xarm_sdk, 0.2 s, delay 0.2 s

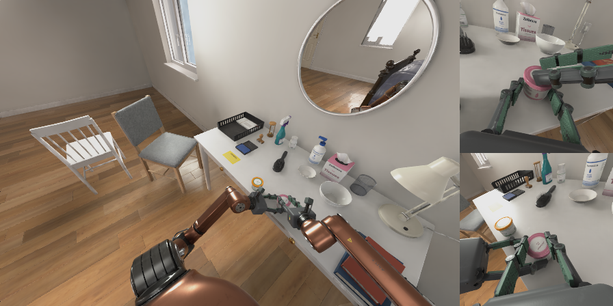R 659 224 834, 47 71 -53, 83 -55 0, 43. L 650 239 783, 83 -37 -41, -41 -91 0, 61. Camera 177 64 1533, 45 59 -67, 79 -61 0
right.set_servo_cartesian([659.0, 224.5, 833.7, 179.7, -58.3, 56.6])
right.set_gripper_position(265)
left.set_servo_cartesian([650.4, 239.3, 782.8, -179.5, -66.0, -24.7])
left.set_gripper_position(377)

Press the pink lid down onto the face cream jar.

right.set_servo_cartesian([659.2, 224.4, 799.5, 180.1, -55.5, 55.8])
right.set_gripper_position(256)
left.set_servo_cartesian([650.6, 238.7, 781.6, -179.6, -65.9, -24.7])
left.set_gripper_position(359)
